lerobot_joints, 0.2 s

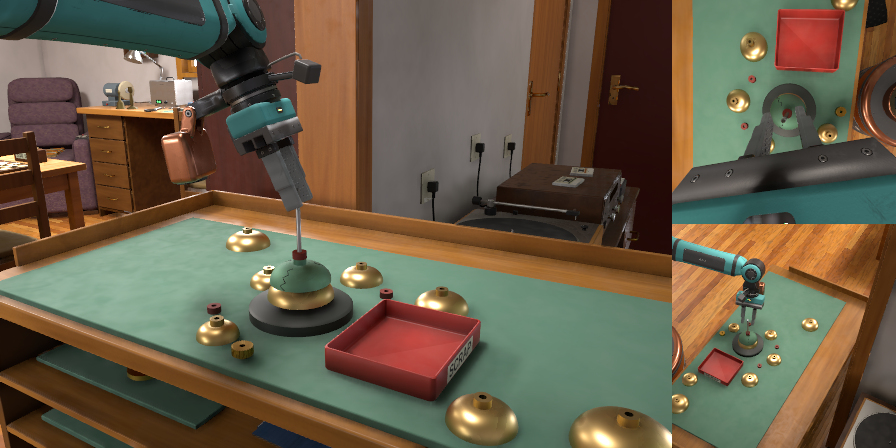R joints -10 7 88 -23 85 -91, 734 35 172, 8 -38 -92, -98 -22 1, 32. Camera 137 -337 341, 85 45 -28, 47 -89 -1
{"j1.pos": -10.4, "j2.pos": 6.6, "j3.pos": 87.6, "j4.pos": -22.9, "j5.pos": 85.4, "j6.pos": -90.6, "grip.pos": 29}

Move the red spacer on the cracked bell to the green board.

{"j1.pos": -10.3, "j2.pos": 6.7, "j3.pos": 92.4, "j4.pos": -23.1, "j5.pos": 80.8, "j6.pos": -88.8, "grip.pos": 29}
